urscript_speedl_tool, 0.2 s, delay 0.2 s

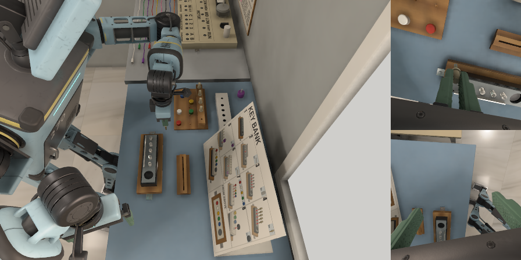R -191 616 143, 0 100 -1, -94 0 -33, 110. L -93 788 570, 0 100 1, 7 1 -100, 11. Base. Camera 920, 2 83 56, 100 -2 0

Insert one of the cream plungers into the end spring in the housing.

speedl(in_tool([0.000, 0.000, 0.000, 0.00, 0.00, 0.00]), a=5) # right
rq_move(0) # right
speedl(in_tool([-0.086, 0.036, -0.002, -0.02, 0.01, 0.06]), a=5) # left
rq_move(254) # left
set_base([0.000, 0.000, 0.00])
